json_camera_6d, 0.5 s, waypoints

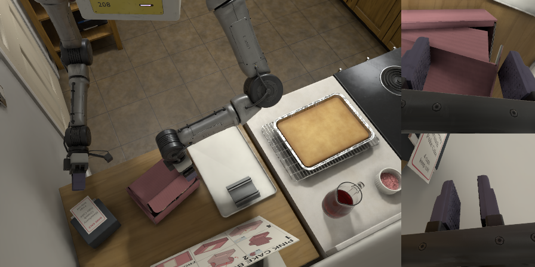R -408 177 1152, 11 95 -29, 41 -30 -86, 24. L -57 115 1193, 21 47 86, 55 67 -50, 83. Base. Camera 1242, 0 -48 -88
{"right": {"position": [-0.408, 0.177, 1.152], "rotation": [0.905, 0.026, 0.424, 0.411, -0.303, -0.859], "gripper": 0.024}, "left": {"position": [-0.057, 0.115, 1.193], "rotation": [0.807, -0.579, 0.117, 0.551, 0.666, -0.502], "gripper": 0.083}, "base": [0.000, 0.000, 0.000]}

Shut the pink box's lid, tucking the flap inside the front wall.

{"right": {"position": [-0.445, 0.172, 1.181], "rotation": [0.901, -0.366, 0.232, 0.061, -0.423, -0.904], "gripper": 0.024}, "left": {"position": [-0.060, 0.116, 1.201], "rotation": [0.816, -0.567, 0.107, 0.561, 0.734, -0.384], "gripper": 0.074}, "base": [0.000, 0.000, 0.000]}
